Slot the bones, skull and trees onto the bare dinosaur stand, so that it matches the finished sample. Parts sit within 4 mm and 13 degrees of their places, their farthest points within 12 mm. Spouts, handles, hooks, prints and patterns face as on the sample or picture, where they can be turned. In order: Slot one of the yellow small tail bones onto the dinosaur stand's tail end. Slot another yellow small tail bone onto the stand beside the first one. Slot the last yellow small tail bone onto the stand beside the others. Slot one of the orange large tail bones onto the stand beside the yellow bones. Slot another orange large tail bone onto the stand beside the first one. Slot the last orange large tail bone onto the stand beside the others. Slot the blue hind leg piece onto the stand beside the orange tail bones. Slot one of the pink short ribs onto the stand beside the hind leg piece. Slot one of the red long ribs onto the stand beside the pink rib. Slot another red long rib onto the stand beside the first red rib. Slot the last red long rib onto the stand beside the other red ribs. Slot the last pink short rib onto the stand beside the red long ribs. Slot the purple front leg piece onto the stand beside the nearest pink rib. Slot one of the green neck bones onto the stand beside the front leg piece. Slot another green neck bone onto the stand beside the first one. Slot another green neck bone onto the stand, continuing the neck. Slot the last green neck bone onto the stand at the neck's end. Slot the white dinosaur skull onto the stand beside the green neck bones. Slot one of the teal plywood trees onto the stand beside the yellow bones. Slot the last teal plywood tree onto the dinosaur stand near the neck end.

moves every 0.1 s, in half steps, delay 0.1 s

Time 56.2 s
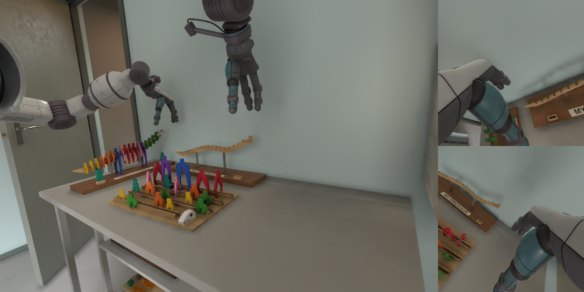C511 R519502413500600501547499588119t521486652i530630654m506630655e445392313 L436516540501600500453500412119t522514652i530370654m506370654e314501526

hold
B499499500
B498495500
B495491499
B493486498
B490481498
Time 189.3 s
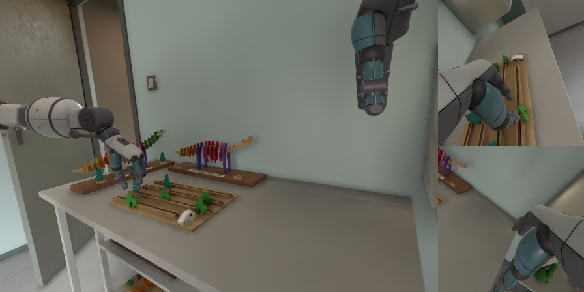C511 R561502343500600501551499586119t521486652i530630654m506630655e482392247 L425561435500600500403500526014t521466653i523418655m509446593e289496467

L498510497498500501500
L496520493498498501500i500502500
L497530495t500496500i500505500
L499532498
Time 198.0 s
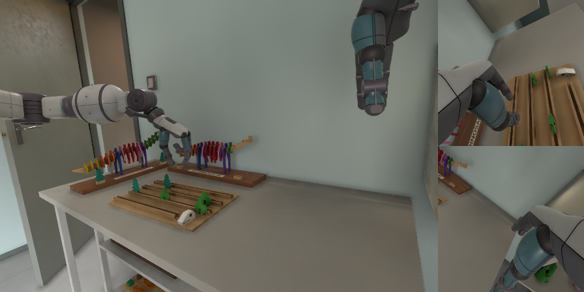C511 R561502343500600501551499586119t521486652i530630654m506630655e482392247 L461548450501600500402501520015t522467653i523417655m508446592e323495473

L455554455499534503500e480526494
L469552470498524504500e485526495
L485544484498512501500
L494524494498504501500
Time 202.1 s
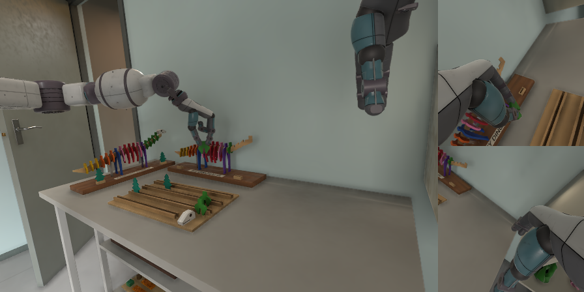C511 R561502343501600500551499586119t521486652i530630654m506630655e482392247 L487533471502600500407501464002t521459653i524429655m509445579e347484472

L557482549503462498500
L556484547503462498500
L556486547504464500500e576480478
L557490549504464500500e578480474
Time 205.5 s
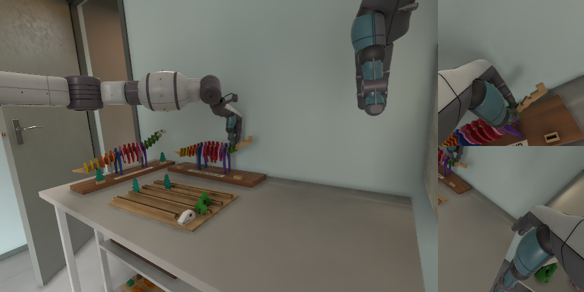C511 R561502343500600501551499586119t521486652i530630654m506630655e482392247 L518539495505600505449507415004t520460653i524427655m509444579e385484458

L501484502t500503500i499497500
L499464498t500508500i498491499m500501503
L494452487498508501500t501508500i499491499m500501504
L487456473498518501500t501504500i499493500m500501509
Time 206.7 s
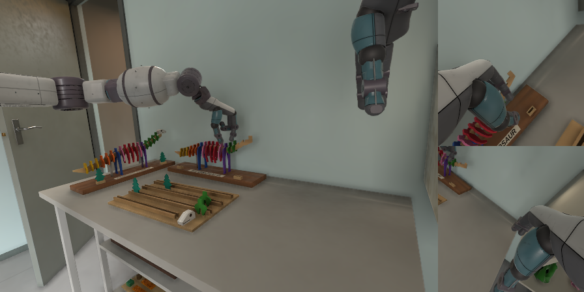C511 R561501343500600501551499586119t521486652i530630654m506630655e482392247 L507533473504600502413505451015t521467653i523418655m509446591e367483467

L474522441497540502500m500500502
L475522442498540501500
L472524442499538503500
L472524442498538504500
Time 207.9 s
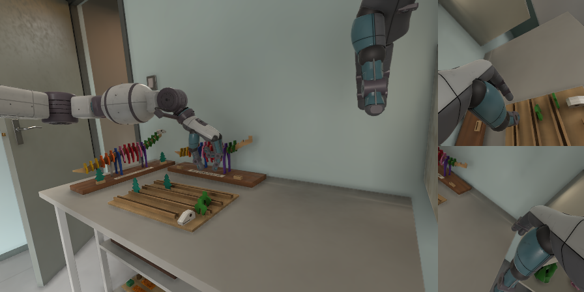C511 R561502343500600501551499586119t521486652i530630654m506630655e482392247 L489550436501600501406501533015t521467653i523418655m508446593e354495469

L485554465498524501500
L492546484500512500500
L497526495
L499508498
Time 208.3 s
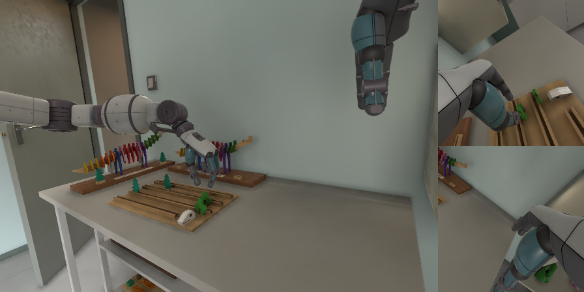C511 R561502343500600501551499586119t521486652i530630654m506630655e482392247 L486561429501600500412500547015t521467653i523418655m508446593e354502468

hold
hold
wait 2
L502508499499498503500
L503518498499496503500i500502500
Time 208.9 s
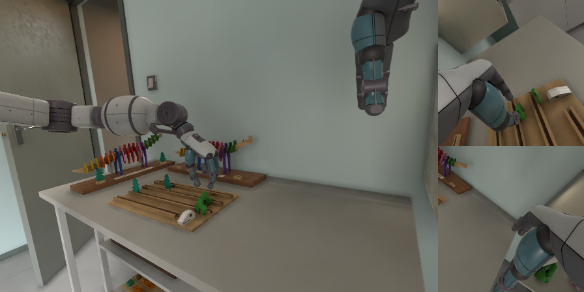C511 R561502343500600501551499586119t521486652i530630654m506630655e482392247 L486561429500600500411500546015t521467653i523418655m508446593e354503468

L503526498t500496500i500505500
L502528499i501505500
L500526500i501505500
L500518500t500497500i501505500
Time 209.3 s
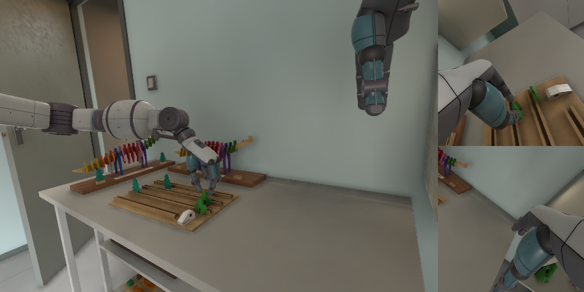C511 R561502343500600501551499586119t521486652i530630654m506630655e482392247 L487567429499600500411499545009t521463653i523422655m508446593e355505467

L500508500t500497500i500505500
Lt500497500i500505500
Lt500497500i500505500
Lt500501500
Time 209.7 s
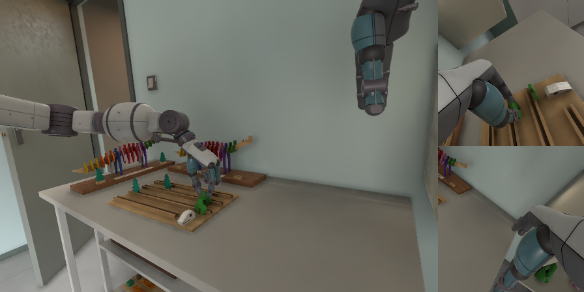C511 R561502343500600501551499586119t521486652i530630654m506630655e482392247 L487568429499600500411499545004t522461653i524427655m508446593e355507467

Lt500498500i500503499m500500499
Lt500494498i501506497m500500497
Lt501490497i501507497m500501496
Lm500500496
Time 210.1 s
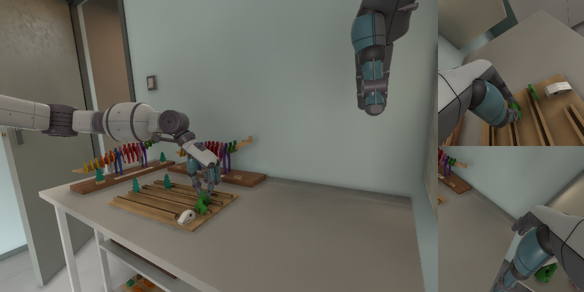C511 R561502343500600501551499586119t521486652i530630654m506630655e482392247 L487568429499600500411499545003t521461653i524429655m508446591e355507467

Lt501491498i501508498m500500496
L500498500m500500496
L500482500m500500496e500484504
L502460503500498500500t501492498m500500496e500472507
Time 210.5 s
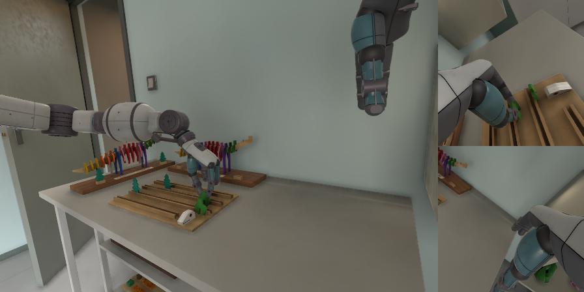C511 R561502343500600501551499586119t521486652i530630654m506630655e482392247 L487568429499600500411499545001t521459653i524429655m508446586e355507467

L508436516500488500500e501462509
L515424528500480500500m500500496e501456509
L522422543502472499500e503454508
L529430553501466497500e506456506
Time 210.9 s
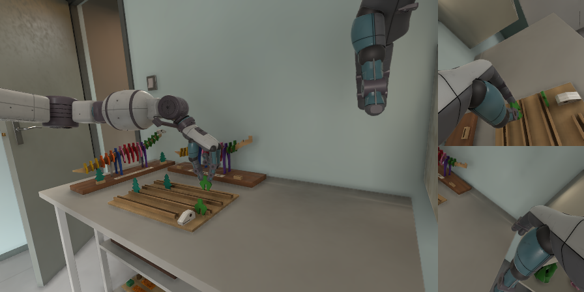C511 R561501343500600501551499586119t521486652i530630654m506630655e482392247 L489554433500600500407500536002t521459653i524429655m509446582e355499469

L531442556499462498500m500499498e509460504
L530448554499462498500
L530456554502462499500
L530458554502464499500
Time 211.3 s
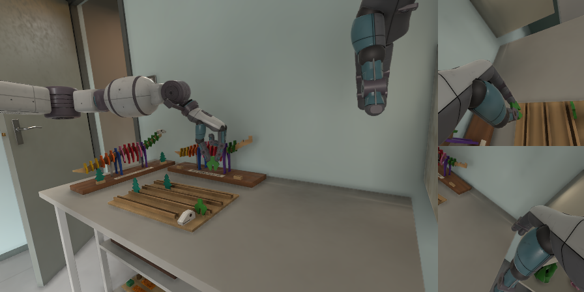C511 R561502343500600500551499586119t521486652i530630654m506630655e482392247 L496541445501600499400501509002t521459653i524429655m509445579e357490469

L530462554502464499500
L528464556502462499500e521470496
L528468556503462498500e523468495
L530468554503462498500e526470493
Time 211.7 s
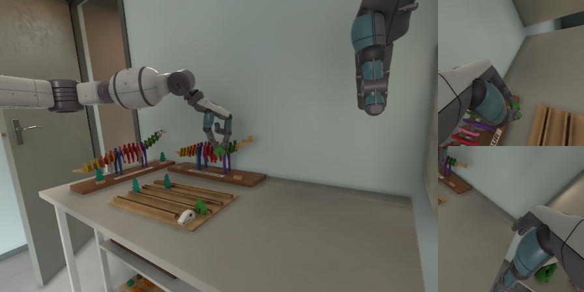C511 R561502343501600500551499586119t521486652i530630654m506630655e482392247 L502533457501600499402501481002t521459653i524429655m509445579e361485469

L530472554502462499500e530476491
L530476554502464499500e536478489
L530478554503464498500
L530480554503462498500
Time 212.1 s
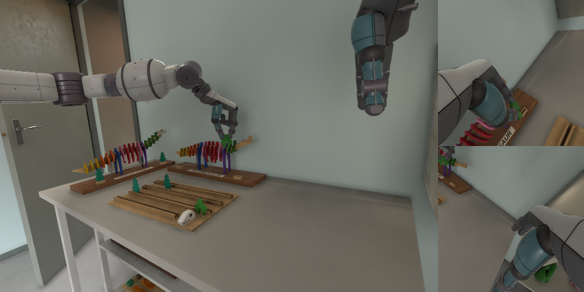C511 R561502343500600500551499586119t521486652i530630654m506630655e482392247 L509527469502600500411502455002t521459653i524429655m509445579e368479467

L530480554504462500500
L530484554503462501500
L530490554503462501500e550482475
L529496553504464500500e552482474
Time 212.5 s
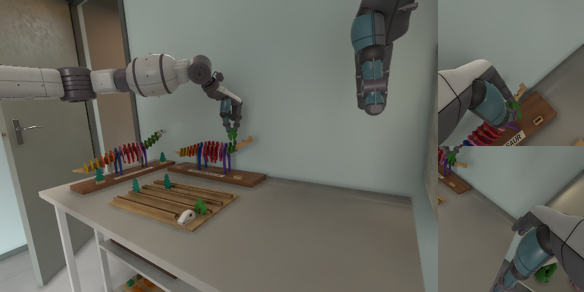C511 R561502343501600500551499586119t521486652i530630654m506630655e482392247 L515523480502600501427502432002t521459653i524429655m509445579e377476463

L528502551504466500500
L526512545502468499500
L518524531503478501500
L508532516503488501500
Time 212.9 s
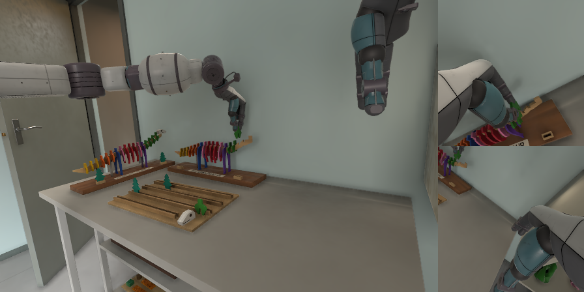C511 R561502343501600500551499586119t521486652i530630654m506630655e482392247 L521524491502600502446503416002t521459653i524429655m509445579e388474457

L502524506
hold
hold
L500500500502500499500
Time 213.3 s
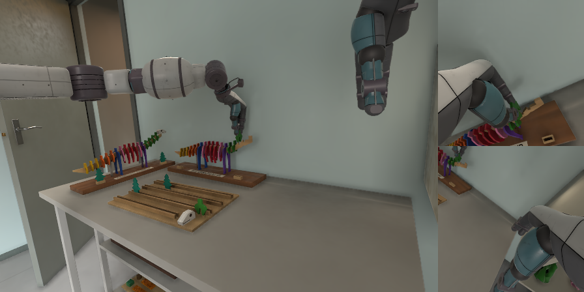C511 R561502343500600500551499586119t521486652i530630654m506630655e482392247 L522528492502600503448504414002t521459653i524429655m509445579e391476455

hold
L500502500
Lt502490498i501510497
L502504499t502488497i502513496
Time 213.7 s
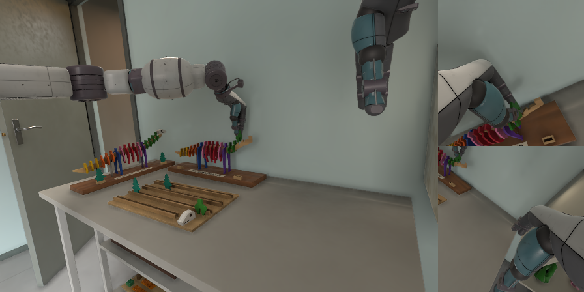C511 R561502343500600501551499586119t521486652i530630654m506630655e482392247 L522528492503600504448505414002t521459653i524429655m509445579e391476455

L503506498502502499500i502513495
L503516498t502486496i502515495
L502524499
L500528500e500508500
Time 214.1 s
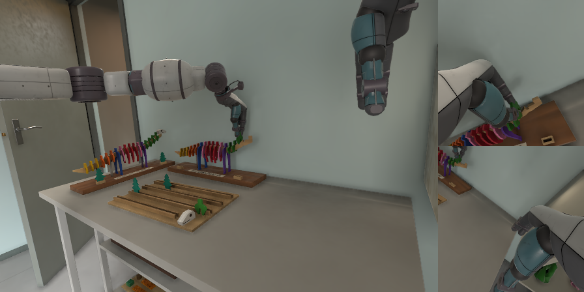C511 R561502343500600501551499586119t521486652i530630654m506630655e482392247 L522530492503600505448505415001t521459653i524429655m509445579e390477455

L500528500
L500526500
L500524500
L500520500
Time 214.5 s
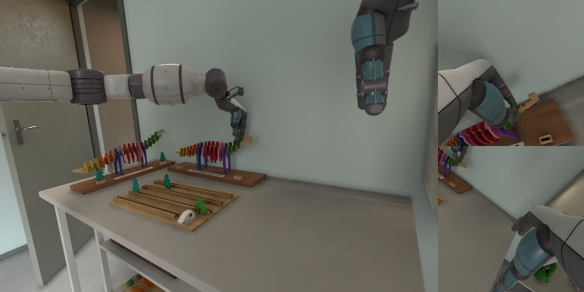C511 R561501342500600501551499586119t521486652i530630654m506630655e482392247 L522535492503600505448506415001t521459653i524430655m509445579e391479455

L500518500
hold
hold
L501514502500500500500
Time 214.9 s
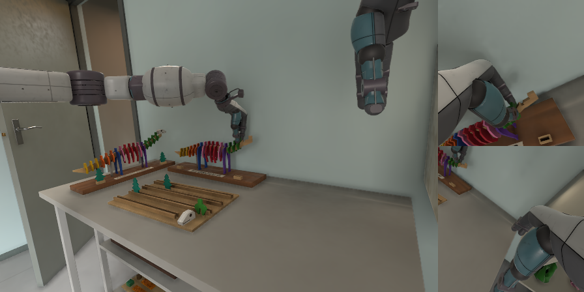C511 R561501342501600501551499586119t521486652i530630654m506630655e482392247 L522536492503600505448506415001t521459653i524429655m509445579e391481455

hold
Lt504483495i503517494
L501516502t504476492i504524490
L501520502t505475491i505525489
L501524502
L501528502
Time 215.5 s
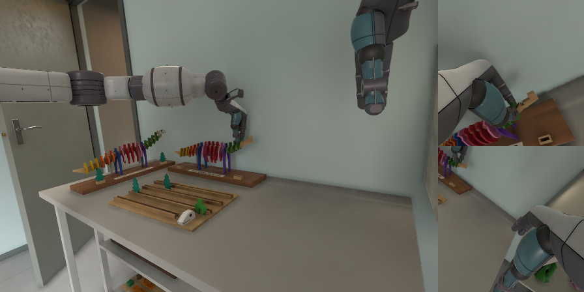C511 R560501342501600501551499586119t521486652i530630654m506630655e482392247 L522536492504600505448506415001t521459653i524430655m509445579e391481455

Lt503475491i505526489
hold
L501528502
hold
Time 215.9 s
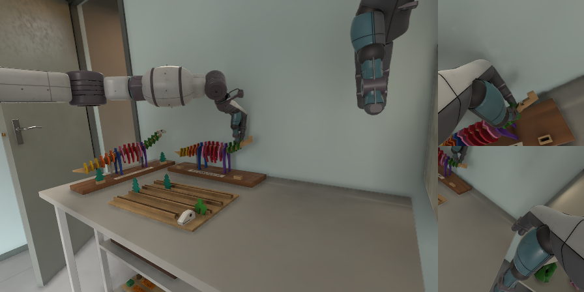C511 R560501342501600501551499586119t521486652i530630654m506630655e482392247 L522536492504600505448506415001t521458653i524430655m509445579e391481455

L501526502t503481494i504520492
L501522502t501494498i501507498
L501516502t500501500i500499500
L501514502
Lt500501500i500499500
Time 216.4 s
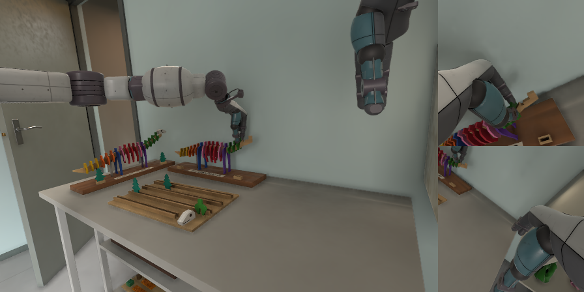C511 R560501342501600501551499586119t521486652i530630654m506630655e482392247 L522536492504600505448506415002t520459653i524429655m509445579e390481455

L500510500
L500508500t500503500i499497500
Lt501507500i499491499m500500502
L500506500t501510500i498487499m500503505
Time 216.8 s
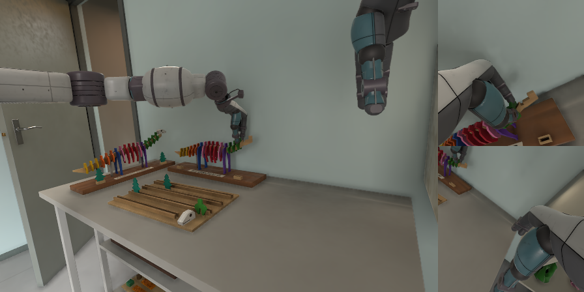C511 R561501342501600501551499586119t521486652i530630654m506630655e482392247 L522537492504600505448506415005t520461652i524427655m509445579e390481455

Lt501511501i498488499m500501509
L500498500t501509501i499496500m500500505
L500478500t501502501i500501501m500500503
L499458498500502500500t500497500i500503501m500500503e497472502
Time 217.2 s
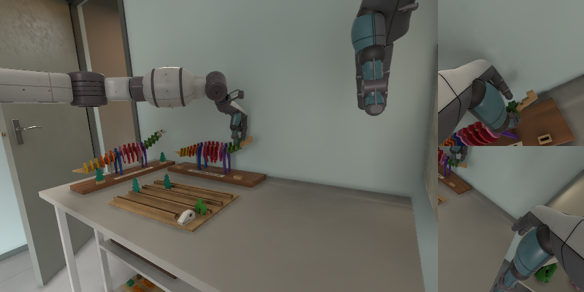C511 R561502343500600501551499586119t521486652i530630654m506630655e482392247 L522537492503600505448506415022t521472653i523415654m509446586e390481455

L494448487500508500500t500494500
L486448474500514500500m500500503
L477470456498524501500t500497500m500500503
L470494441498534501500
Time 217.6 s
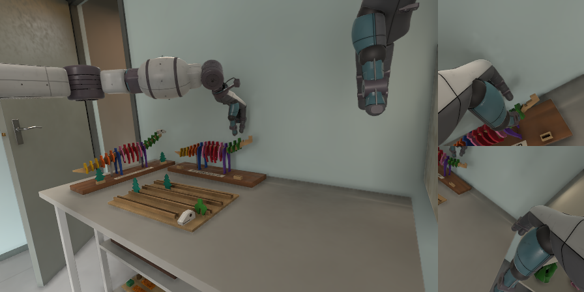C511 R561502342500600501551499586119t521486652i530630654m506630655e482392247 L520526488504600505441506419015t522467653i523417655m509447590e387476457

L467512433498538501500m500499502e441508530
L466516432497540502500m500499502e443506526
L468516430497540502500e450512522
L468516430497540502500e451516519
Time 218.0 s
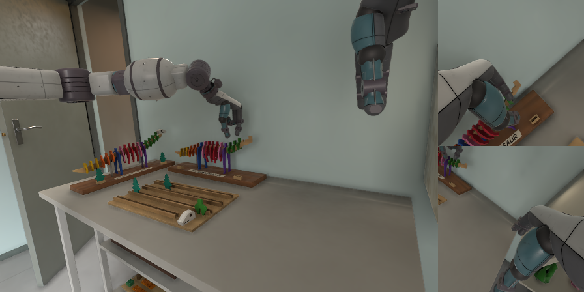C511 R561501343500600501551499586119t521486652i530630654m506630655e482392247 L513528474504600504421505439015t522467653i523417655m509446592e375477464

L468520430497540502500e460518516
L468520430497538502500e459516514
L466524432497538502500e467518511
L466524432497540502500e470522509
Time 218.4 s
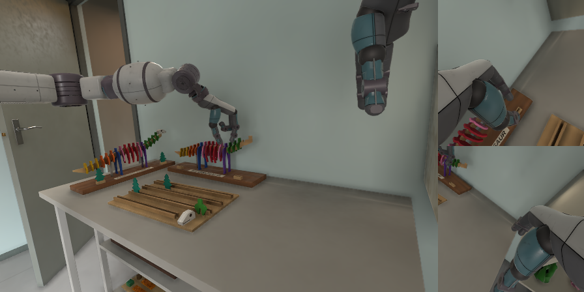C511 R561502343500600501551499586119t521486652i530630654m506630655e482392247 L506532459504600502407504463015t522467653i523417655m509446593e366480467

L468526430497540502500e474522507
L468528430497540502500e475518506
L468530430497540502500
L468532430498538504500
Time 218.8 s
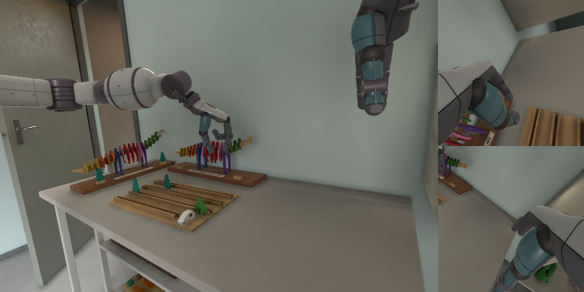C511 R561501343500600501551499586119t521486652i530630654m506630655e482392247 L498537444503600501400503492015t522467653i523417655m509446593e360483469

L468534430499538503500
L468536430499540503500e487526501
L467544429497540502500e493526500
L468548430497538502500
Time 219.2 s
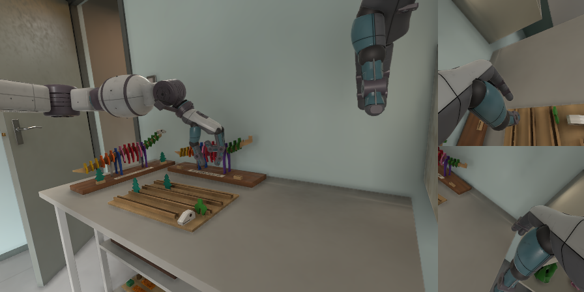C511 R561502343500600501551499586119t521486652i530630654m506630655e482392247 L491544429501600501402501521015t522467653i523417655m509446593e356489470

L470558434499536503500
L474564443499532503500
L483558461498522501500
L490546480498512501500e500522496
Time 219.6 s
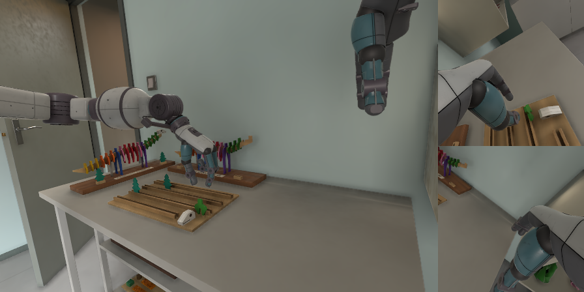C511 R561502343500600501551499586119t521486652i530630654m506630655e482392247 L485556416500600500410500544015t522467653i523417655m509446593e356496469

L496526493
L499510498
hold
hold
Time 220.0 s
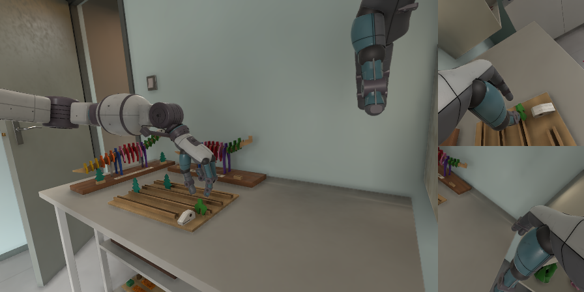C511 R561502343500600501551499586119t521486652i530630654m506630655e482392247 L484561415500600500412500547015t522467653i523417655m509446593e356499468

hold
hold
hold
L501498502
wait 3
L500508496
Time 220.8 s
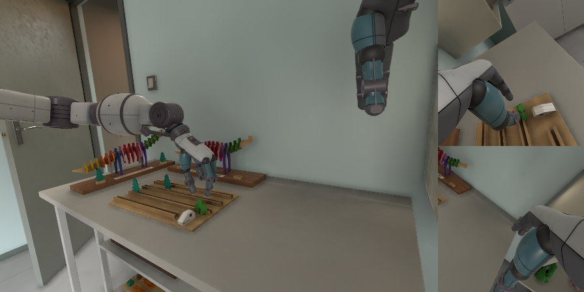C511 R561502343500600501551499586119t521486652i530630654m506630655e482392247 L484561415500600500412500547015t522467653i523417655m509446593e356499468

L498518494500502500500t500498500i501503500
L500528496t500495500i501506500
L500530500i501506500
L499526498t500495500i501506500
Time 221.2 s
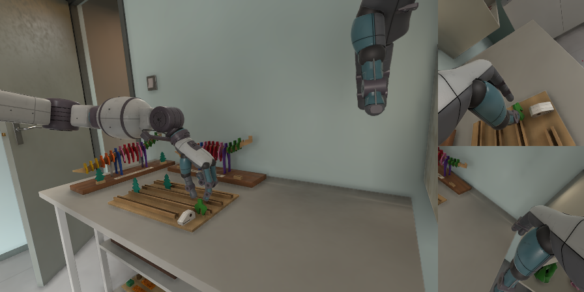C511 R561502343500600501551499586119t521486652i530630654m506630655e482392247 L484565414500600500412500548010t522464653i524421655m509446593e356501468

L499518498t500496500i501506500
L500510500t499496500i500506500
Lt499496500i500506500
Lt500499499i500503499
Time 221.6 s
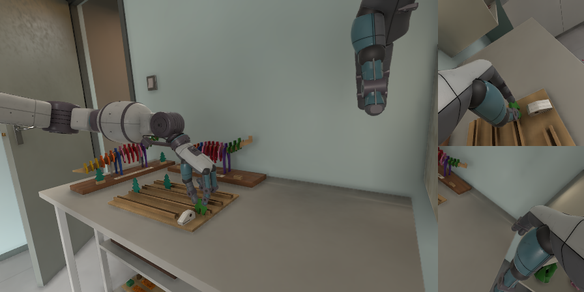C511 R561502343500600501551499586119t521486652i530630654m506630655e482392247 L484568414500600500412500548003t521460654i524427656m509446593e356504467

Lt501495498i501505498m500500498
Lt501491497i501508496m500501496
Lt501490497i501509497
Lm500500496
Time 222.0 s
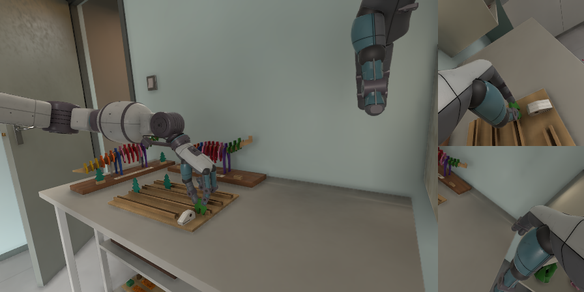C511 R561502343500600501551499586119t521486652i530630654m506630655e482392247 L484568414500600500412500547001t521459653i524428655m509446590e356504467

Lt501491498m500500496
Lm500500496
L500498500m500500496
L500482500
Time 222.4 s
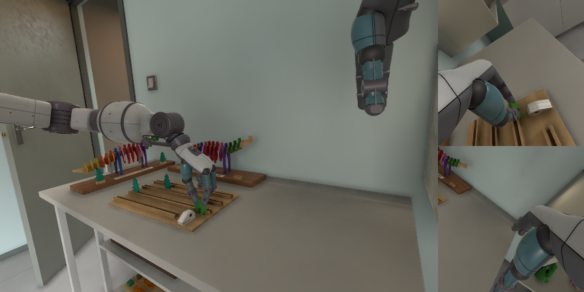C511 R561502343500600501551499586119t521486652i530630654m506630655e482392247 L484568414500600500412500547001t521458653i524428655m509446586e356504467

L502460503500498500500m500500496e502472506
L511436517500490500500
L519422533500482500500m500500496
L528422551500472500500
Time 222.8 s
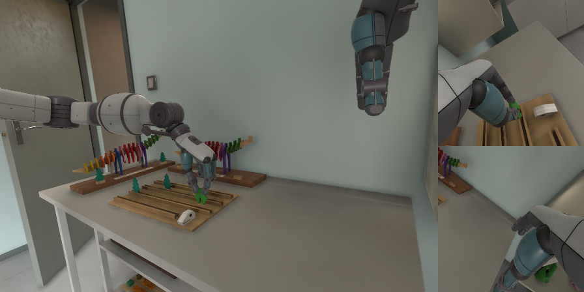C511 R561502343500600501551499586119t521486652i530630654m506630655e482392247 L485558416500600500410500543001t521458653i524428655m509446581e356499468

L533432560500464500500m500499498e508454505
L538444564499462498500e511458502
L536450565501462497500
L535458566502462499500
